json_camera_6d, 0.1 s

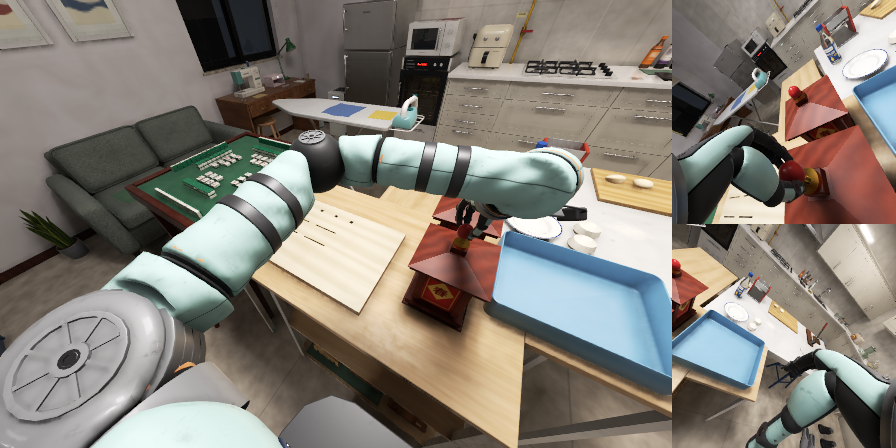R 458 101 118, 6 73 68, 83 -41 37, 81, tips 13 -10 103, 18 89 104, 3 90 105. L 275 10 467, 6 73 69, -7 69 -72, 23, tips 13 -21 104, 18 -56 105, 3 -57 105. Base. Head 33 38. Camera 610, -6 -73 -68
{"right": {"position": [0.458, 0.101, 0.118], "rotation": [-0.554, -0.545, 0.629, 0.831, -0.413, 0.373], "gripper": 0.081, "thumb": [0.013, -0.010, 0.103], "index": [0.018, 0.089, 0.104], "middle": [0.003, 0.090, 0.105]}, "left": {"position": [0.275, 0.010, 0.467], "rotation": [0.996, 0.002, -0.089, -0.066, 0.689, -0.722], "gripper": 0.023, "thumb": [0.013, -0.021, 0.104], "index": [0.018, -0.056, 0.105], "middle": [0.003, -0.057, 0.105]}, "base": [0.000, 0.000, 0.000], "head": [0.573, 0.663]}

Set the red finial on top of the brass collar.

{"right": {"position": [0.458, 0.101, 0.118], "rotation": [-0.554, -0.545, 0.630, 0.831, -0.413, 0.373], "gripper": 0.081, "thumb": [0.013, -0.010, 0.103], "index": [0.018, 0.089, 0.104], "middle": [0.003, 0.090, 0.105]}, "left": {"position": [0.278, 0.014, 0.470], "rotation": [0.996, 0.003, -0.089, -0.066, 0.689, -0.722], "gripper": 0.008, "thumb": [0.014, -0.034, 0.101], "index": [0.017, -0.049, 0.103], "middle": [0.004, -0.052, 0.103]}, "base": [0.000, 0.000, 0.000], "head": [0.571, 0.661]}
